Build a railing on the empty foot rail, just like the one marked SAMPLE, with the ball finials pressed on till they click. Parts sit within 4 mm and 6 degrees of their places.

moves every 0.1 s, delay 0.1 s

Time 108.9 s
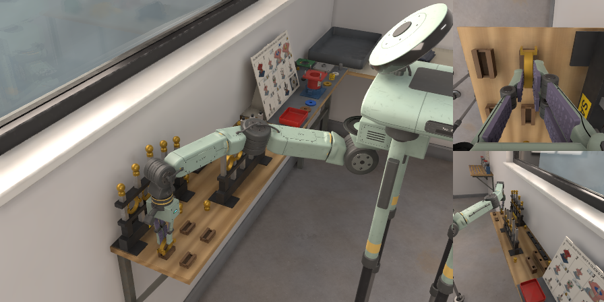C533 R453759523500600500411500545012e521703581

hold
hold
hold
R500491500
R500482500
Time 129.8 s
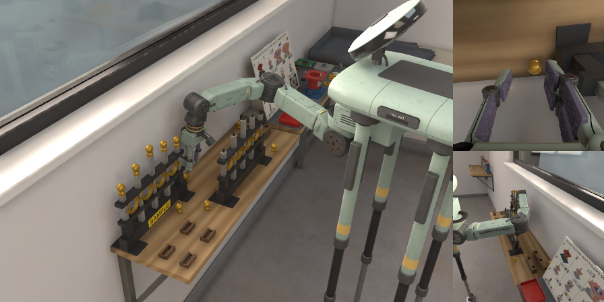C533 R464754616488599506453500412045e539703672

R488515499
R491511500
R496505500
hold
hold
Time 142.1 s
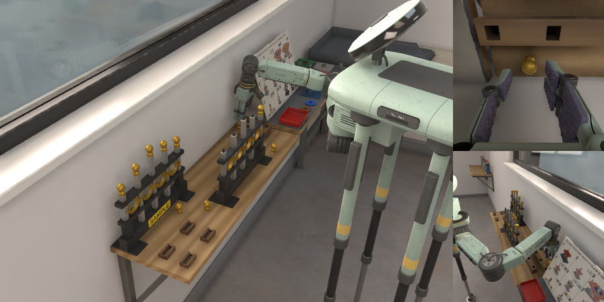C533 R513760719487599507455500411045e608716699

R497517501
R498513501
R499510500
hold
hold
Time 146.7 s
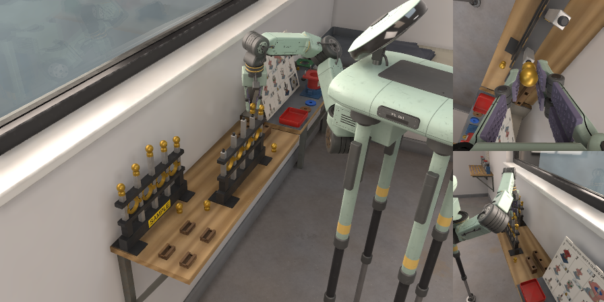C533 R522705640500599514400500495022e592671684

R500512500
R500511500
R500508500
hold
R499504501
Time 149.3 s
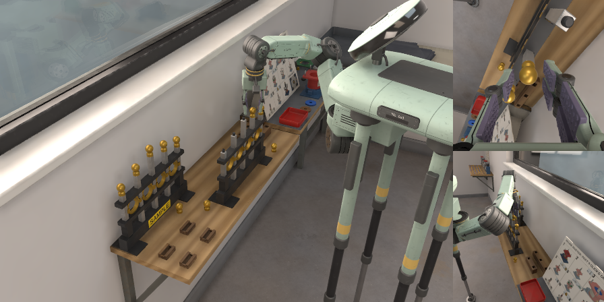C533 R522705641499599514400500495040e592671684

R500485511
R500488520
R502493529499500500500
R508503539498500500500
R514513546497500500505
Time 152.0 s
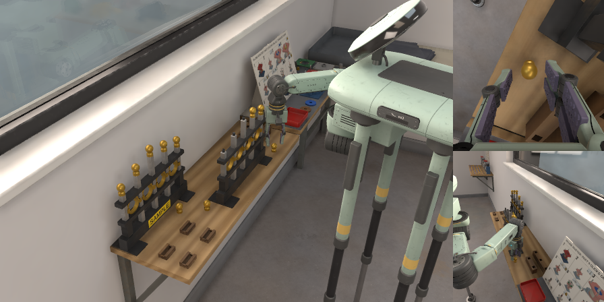C533 R548764672501600499400501494045e636705691

R500509500
R500505500
hold
hold
R500499500501500500460
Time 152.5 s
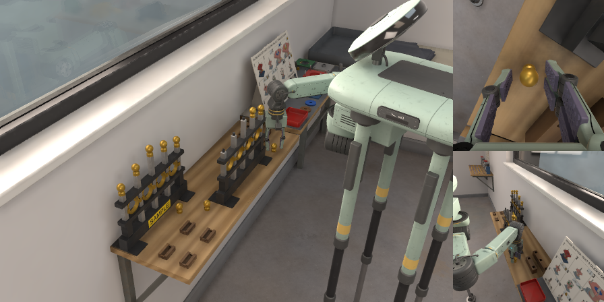C533 R548767672501600500400500494045e636706691

R500500500501500500460
R500500500500500500460
R500500500500500500460
R500500500500500500500
hold
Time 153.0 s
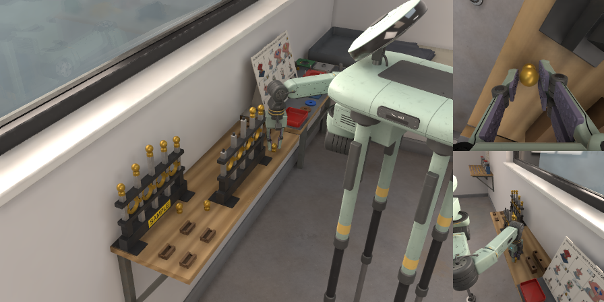C533 R548767673501600500400501494023e636706691

hold
hold
hold
hold
R501486500
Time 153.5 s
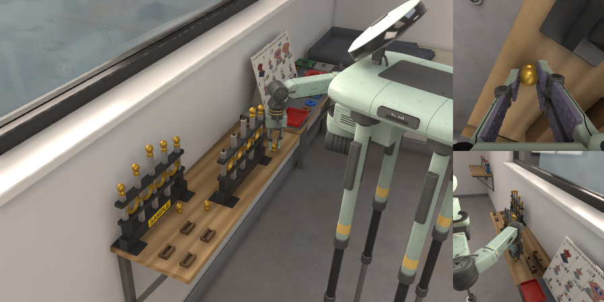C533 R548767673501600500400501494022e636706691

R503471499
R507459496500502500500
R509453492500504500500
R506449483500507500500
R502449475499509499500
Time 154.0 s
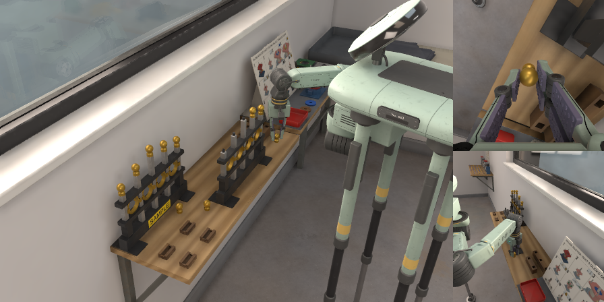C533 R550749670500600501400500498022e638696687

R497453468499510499500
R494456465499510499500
R489456463499510500500
R486457463499510500500e471473498
R483458464499510500500e461482504
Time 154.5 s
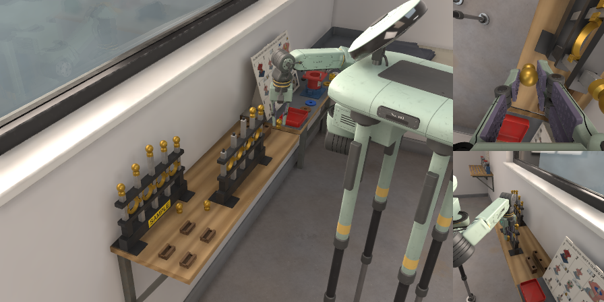C533 R548725653500600501401500516022e629679684

R480459465499509500500e456483504
R476460465499509500500e448484502
R472462466500510500500e443487501
R466467469500510500500e440487496
R460472472500510500500e436491494
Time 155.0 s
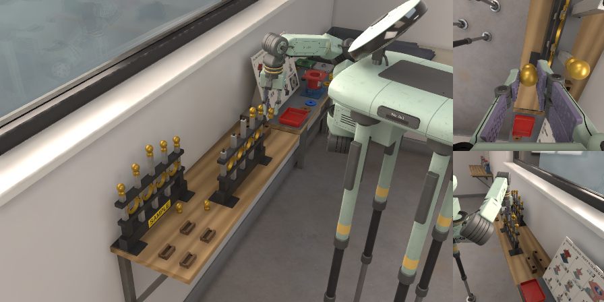C533 R536704635500600500405500533022e602671684

R455480476500510500500e437495492
R455489480500509500500e442501491
R463496486500506501500e457503492
R474500491
R487501496
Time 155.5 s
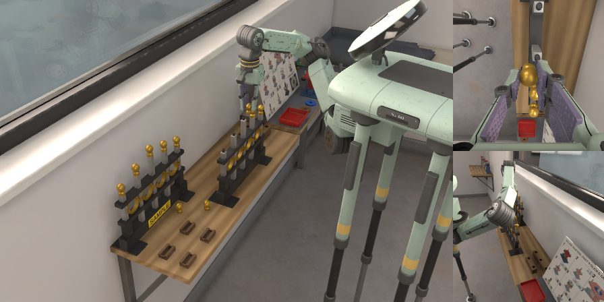C533 R515697624501600500411501546022e576670679

hold
hold
hold
R500505500
R500509500500501499500
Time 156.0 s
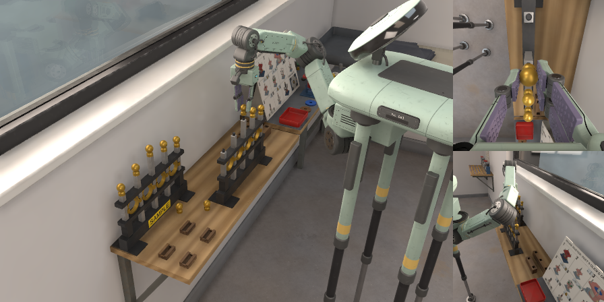C533 R513697624500600500411500546022e576670679

R500512500
R500511500
R501511500
R500510500
R500506500
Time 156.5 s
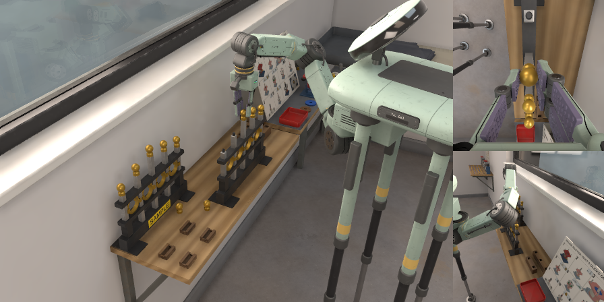C533 R514702624501600500411501546022e576672681

hold
R499502501
R499497501
R500494500
R501491499
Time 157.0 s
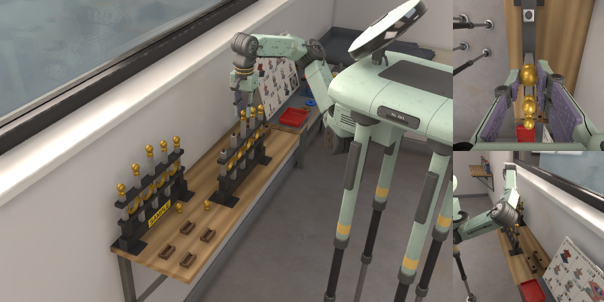C533 R513701624501600500411501546022e576671680

R500494500
hold
hold
hold
R500504500
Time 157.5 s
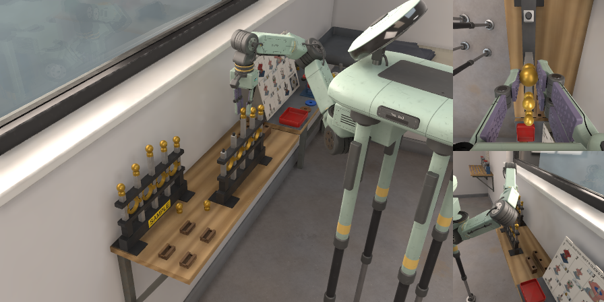C533 R513700624501600500411501546022e576671680

R500508500
R500507500
R500503500500500500518
hold
hold
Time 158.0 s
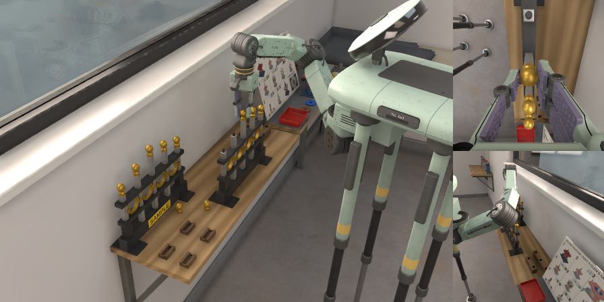C533 R513702624501600500411501546031e576672681

hold
hold
hold
R500498500
R501490500
R502482500
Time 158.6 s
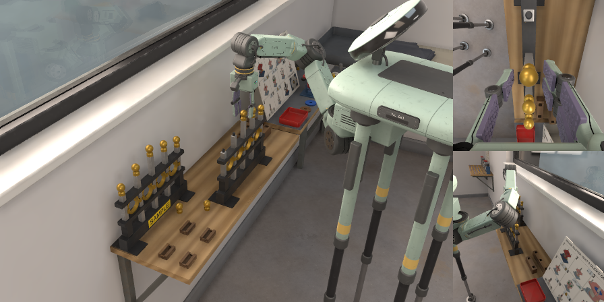C533 R514701624501600500411501546041e576671680

R505479499
R510481498
R520487496
R530494494
R535507495
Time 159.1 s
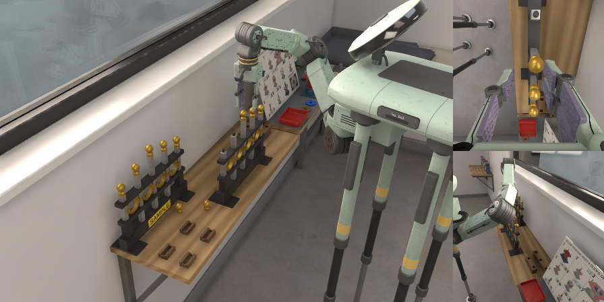C533 R520693622501600500411500546041e581668680

R535521497
R532533499
R530540501500500499500
R525541502
R521539503
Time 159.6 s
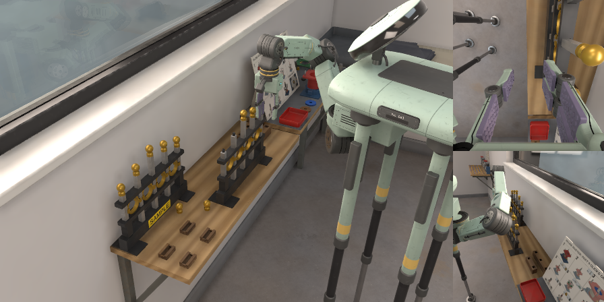C533 R537707622501600501411500546041e592677688

R515529503
R510519502
R504509500
R501503500
hold
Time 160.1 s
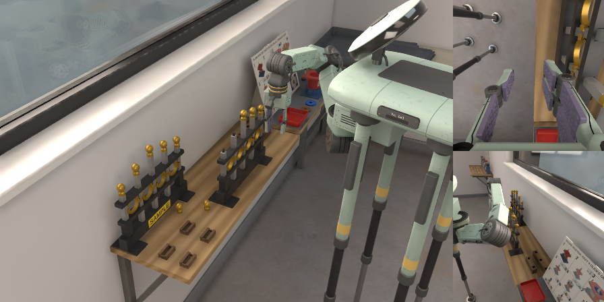C533 R543718623501600501411501546041e596682691

hold
hold
B499502500
B498506500
B496511500
B495515500
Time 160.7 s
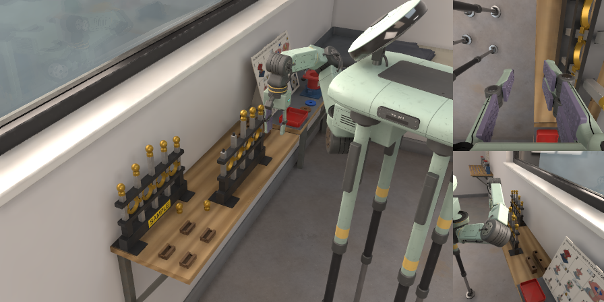C533 R542718621501600501411501546041e595682688

B494518500
B492522500
B491526500
B490531500
B489533500
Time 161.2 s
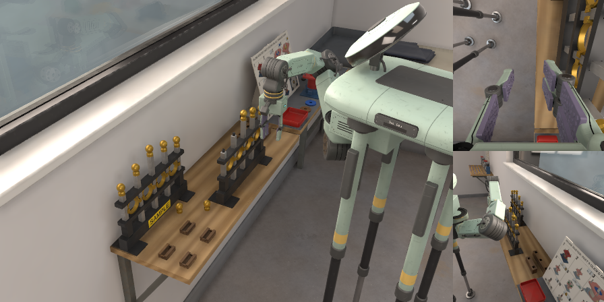C533 R536718609501600501411501546041e589682676

B488536500
B487538500
B486541500
B486542500
B486544500
